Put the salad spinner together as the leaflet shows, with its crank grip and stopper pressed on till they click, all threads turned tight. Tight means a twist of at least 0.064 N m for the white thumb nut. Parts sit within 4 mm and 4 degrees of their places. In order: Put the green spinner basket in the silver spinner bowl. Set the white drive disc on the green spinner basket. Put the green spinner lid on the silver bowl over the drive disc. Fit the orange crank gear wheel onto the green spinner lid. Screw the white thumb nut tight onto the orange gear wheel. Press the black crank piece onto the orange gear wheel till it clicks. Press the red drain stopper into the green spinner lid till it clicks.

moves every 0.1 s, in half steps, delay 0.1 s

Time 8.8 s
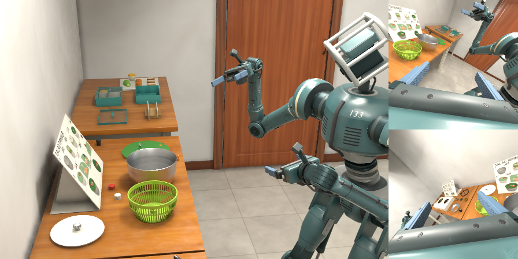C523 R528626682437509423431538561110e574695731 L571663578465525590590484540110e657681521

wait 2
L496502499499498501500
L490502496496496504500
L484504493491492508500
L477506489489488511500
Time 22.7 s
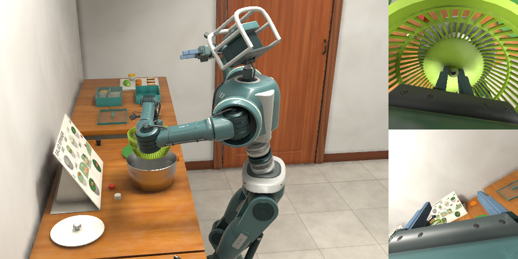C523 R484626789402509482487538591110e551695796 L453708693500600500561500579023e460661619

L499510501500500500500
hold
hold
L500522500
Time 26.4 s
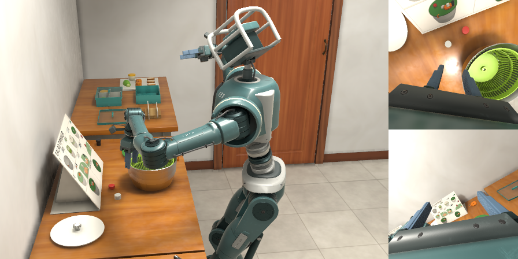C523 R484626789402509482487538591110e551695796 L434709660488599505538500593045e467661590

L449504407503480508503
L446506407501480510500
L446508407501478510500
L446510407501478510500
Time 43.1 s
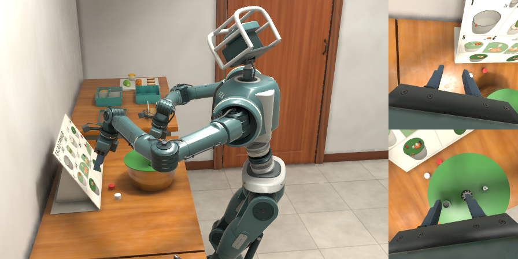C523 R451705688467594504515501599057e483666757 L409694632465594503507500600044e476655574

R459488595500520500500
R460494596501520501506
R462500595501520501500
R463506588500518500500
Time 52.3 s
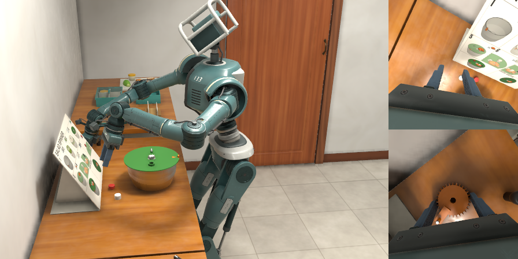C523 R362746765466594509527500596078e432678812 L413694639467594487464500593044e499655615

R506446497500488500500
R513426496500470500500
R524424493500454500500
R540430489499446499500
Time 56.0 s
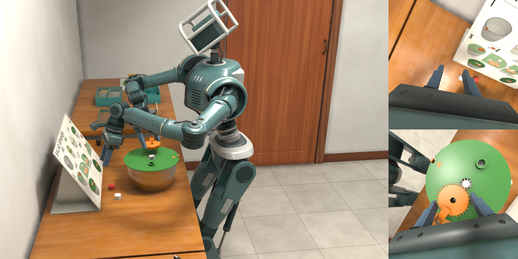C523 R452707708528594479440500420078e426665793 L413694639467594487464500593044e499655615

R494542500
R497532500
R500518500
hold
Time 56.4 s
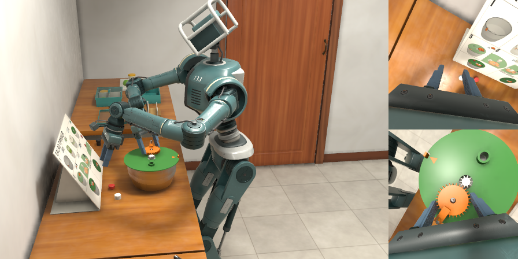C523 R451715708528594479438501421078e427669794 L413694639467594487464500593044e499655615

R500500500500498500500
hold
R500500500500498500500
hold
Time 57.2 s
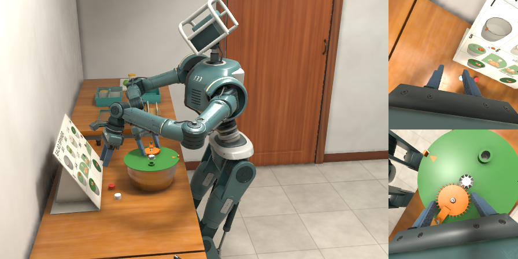C523 R451715708528594479439500420088e427669794 L413694639467594487464500593044e499655615

hold
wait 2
R499476501500502500500 L504520513501494496500
R496450504500510500500 L508544525504484490500
R482436513500528500500 L514570542507474484500
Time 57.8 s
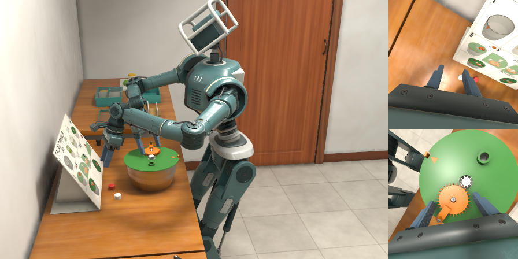C523 R451714708528594479439500421090e427668794 L414696639468594487462500593044e498655615

R467436524500544500500 L517584551511466480503
R453444535500552500500 L518594558514460477500
R445458541500556500500 L520594559517460477500
R441470545500556500500 L518594558518460479500
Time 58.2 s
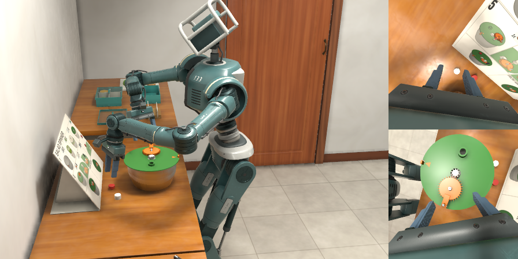C523 R445701713521594472420500440090e426662802 L417712649484598489442500581047e491662620

R438478548500556500500 L514590551517462483500
R436482549500556500500 L510576538513474487500
R436488552500556500500e514482559 L506556520507486493500
R436492552500554500500 L501530507
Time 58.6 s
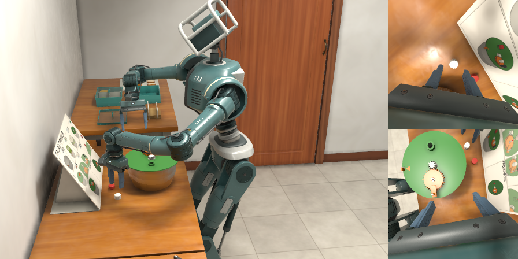C523 R431695724506593465401500483090e427659815 L420732660500600499422500563047e487671627

R436496552500554500500
R435498554500556500500
R435500554501556499500
R435500554503556500500
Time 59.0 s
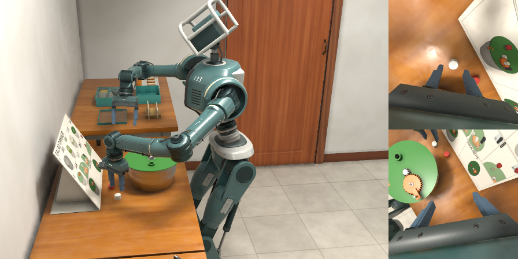C523 R417694736492593465403501524090e431656827 L420735661500600500422500562047e486673628

R433500555501556501500
R435500556501556501500
R436502555500554500500
R436502555500556500500
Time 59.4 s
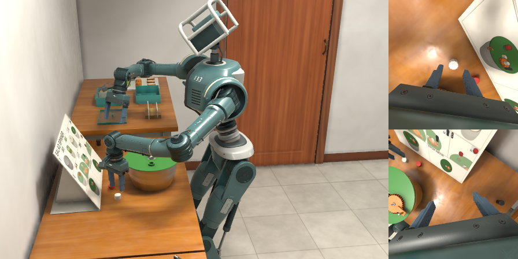C523 R403694748479594472421500561090e435655834 L420735661500600500422500562047e487673627

R436502558501556501500
R438502556501554501500
R436502558500556500500
R436502558500556500500e501490504
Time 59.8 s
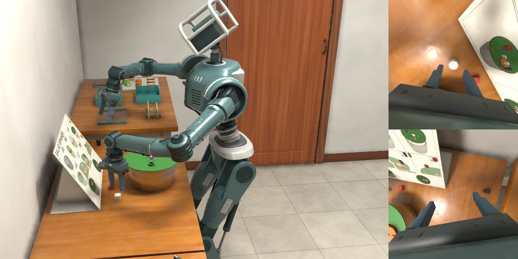C523 R390694760469594483451500587090e437655837 L420735661500600500422500562047e487673627

R439502558501550501500
R446500551501534501500
R458502540500518500500
R476500521500508500500
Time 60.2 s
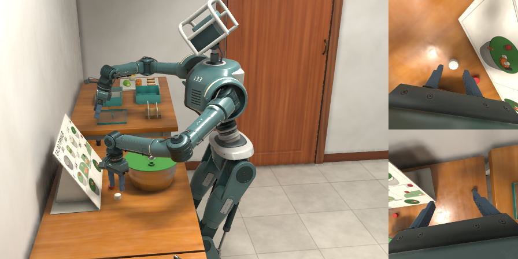C523 R378695771466594493481500598090e437654838 L420735661500600500422500562047e487673627

hold
R500500500
hold
L501504501
L501520501
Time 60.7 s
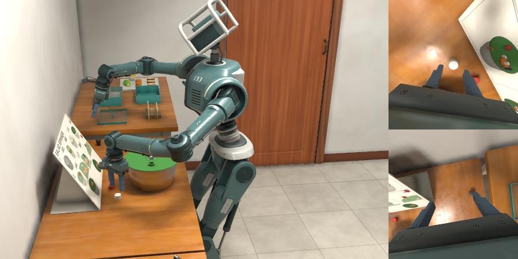C523 R376695773465594494483500599090e437654838 L420735661500600500422500562047e487673627

L501538499
L501546499
L500542500501500501500
L499526501
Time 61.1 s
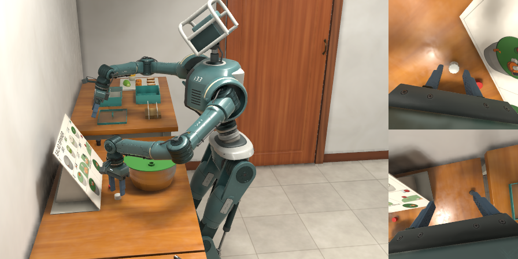C523 R376695773465594494483500599090e437654838 L420741661500600500422500562047e487676628

hold
L500500500
L500500500500500500460
L500500500500500500460
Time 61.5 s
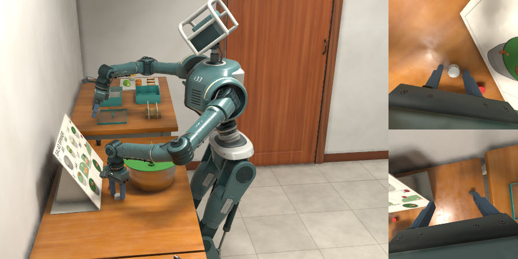C523 R376695773465594494483500599090e437654838 L420745661500600500422499562047e487677629

L500500500500500500460
L500500500500500500462
hold
hold
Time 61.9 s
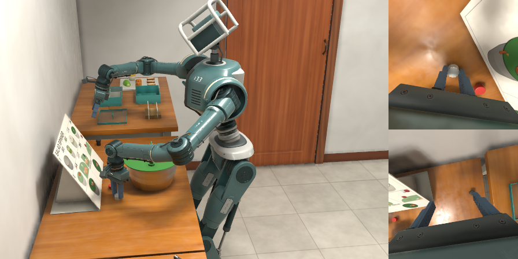C523 R376695773465594494483500599090e437654838 L420745661500600500422500562026e487677629

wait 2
L499476501
L497450503
L491422508
L484406516
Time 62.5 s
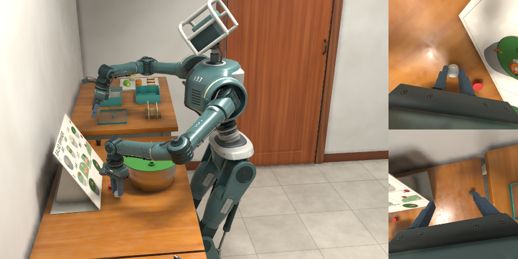C523 R376695773466594494483500599090e437654838 L420740661499600500422499562026e487675628

L479398527
L480404537
L497410551
L517418562
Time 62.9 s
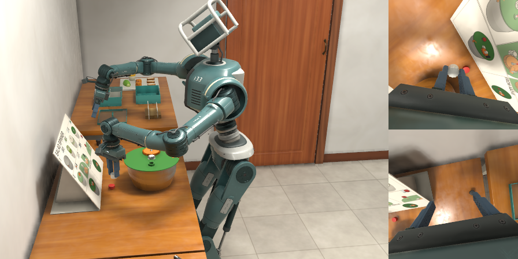C523 R376695773465594494483500599090e437654838 L417722665499600500422499562026e482668629

L541436569499500499500e486474506
L555446575
L565458574e490478504
L569464575e489474506
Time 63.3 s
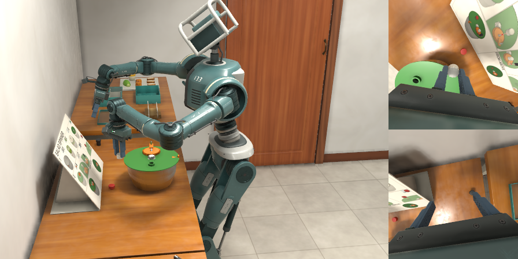C523 R376695773465594494483500599090e437654838 L424705680500600500422500562026e478663631

L575470572e489462503
R500500500 L576476571e484464510
L576482571e482478516
L573488568
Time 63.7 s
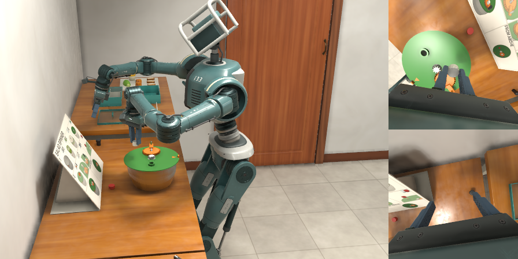C523 R376695773466594494483500599090e437654838 L437699694499600499422500562026e476656632

L558504552
L535516533
L517516514
hold
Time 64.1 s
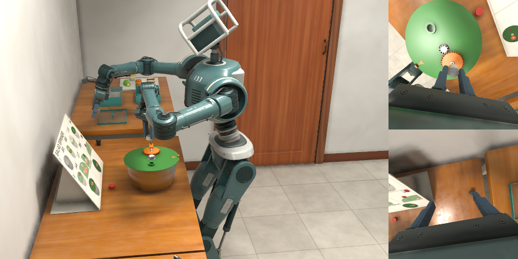C523 R376695773466594494483500599090e437654838 L451698707500600500422500562026e472656636

hold
hold
L499516501
L501532501
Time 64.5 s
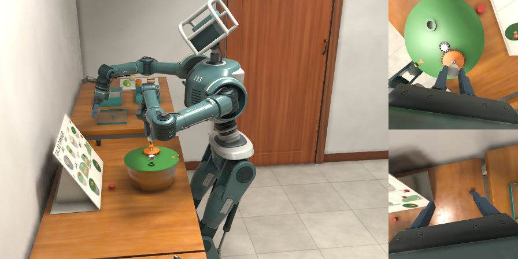C523 R376695773465594494483500599090e437654838 L452699707500600500422500562026e472656636

L501542501
L501544501
L501538501
L501530499
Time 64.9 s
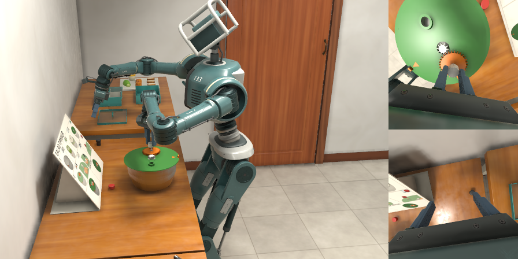C523 R376695773465594494483500599090e437654838 L452707708500600500422500562026e473661637

L500516500
L500506500
hold
hold
L500502500499526499500
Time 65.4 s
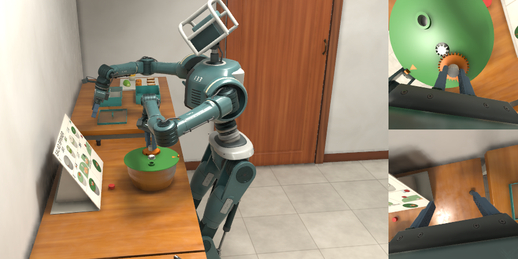C523 R376695773465594494483500599090e437654838 L452711708500600500422500562026e473663636

L500502500499556499500
L500502500500582500500
L500502500500598500500
L500502500500604497500
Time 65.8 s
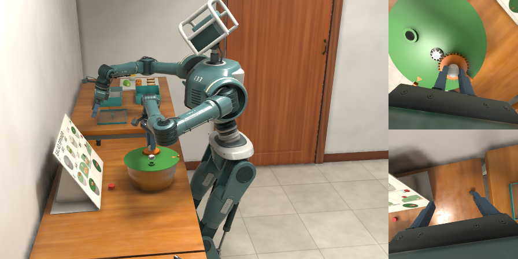C523 R376695773465594494483500599090e437654838 L452711708500600500456500590026e473662636

L500502500500606497500
L500502500500606500500
L500502500500606500500
L500502500501606499500
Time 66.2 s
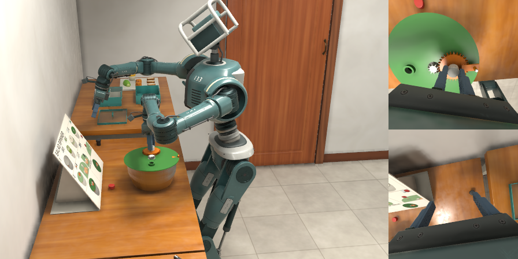C523 R376695773465594494483500599090e437654838 L452711708500600500521500598026e473660636

L500502500501606499500e499484499
L500502500501606499500
L500502500501606499500
L500502500501606499500
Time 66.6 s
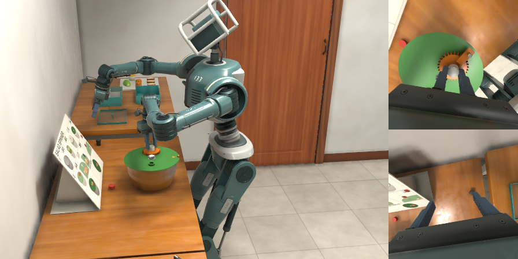C523 R376695773465594494483500599090e437653838 L452711708500600500588500547026e473657636

L500502500501606499500
L500502500500606497500
L500502500500606497500
L500502500500604497500
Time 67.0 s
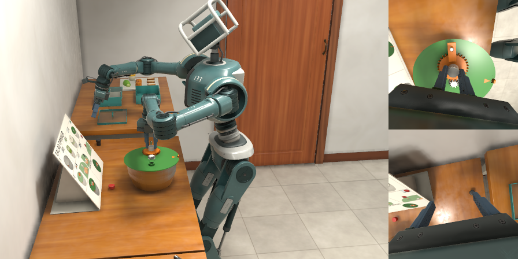C523 R376695773465594494483500599090e437653838 L452711708500600500596500473026e472655636

L500502500500606497500
L500502500500606497500
L500502500500606497500
L500502500500606497500
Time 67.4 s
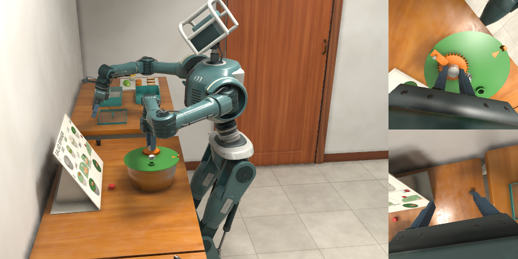C523 R376695773465594494483500599090e437653838 L452711708499600500550500413026e472654636

L500502500500604497500
L500502500499604499500
L500502500499606499500e497488500
L500502500500606500500
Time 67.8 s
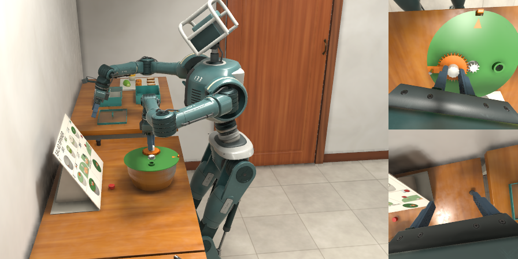C523 R376695773465594494483500599090e437653838 L452711708500600500476500403026e472653636

L500502500500602500500
L500502500499590499500
L500502500499572499500
L499502499500542500500
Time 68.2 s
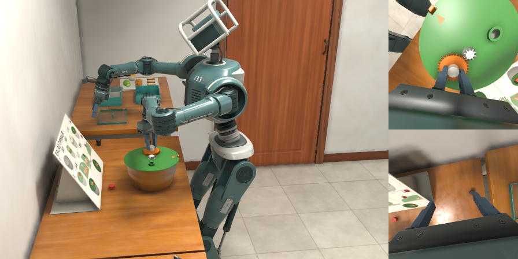C523 R376695773465594494483500599090e437654838 L452711708500600500423500436026e472651636

hold
hold
hold
L500502500500500500510
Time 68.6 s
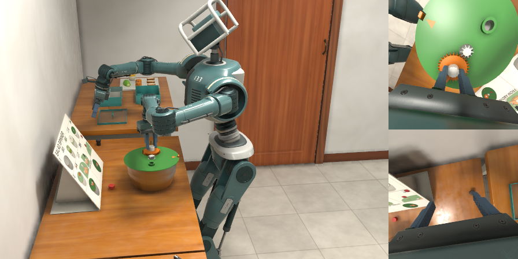C523 R376695773465594494483500599090e437654838 L452711708500600500413500451026e472651636

hold
L500500500
L500498500500498500500
L500498500500482500500
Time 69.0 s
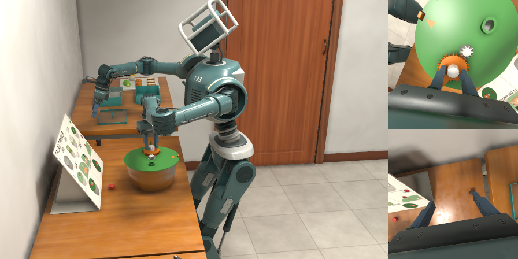C523 R376695773466594494483500599090e437654838 L452711708500600500412500452036e472651636

L499500499500456500500
L500500500500428500500
L500500500500408500500
L500500500499396501500
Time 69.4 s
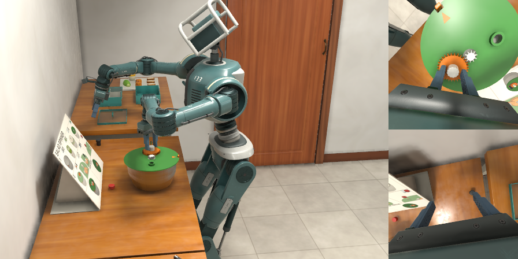C523 R376695773465594494483500599090e437654838 L452711708500600500437500423036e472652636

L500500500499390501500e500502500
L500500500500390500500
L500500500500390500500
L500500500499390501500
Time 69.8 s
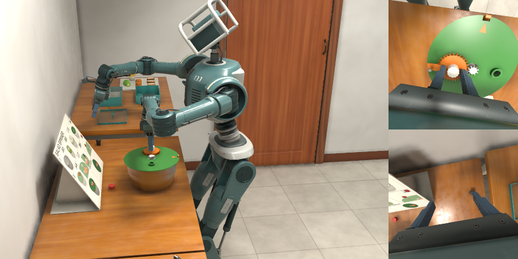C523 R376695773465594494483500599090e437653838 L452711708500600500510500401036e472653636

L500500500499390501500
L500500500500392500500
L500500500500390500500e500500500
L500500500499390501500
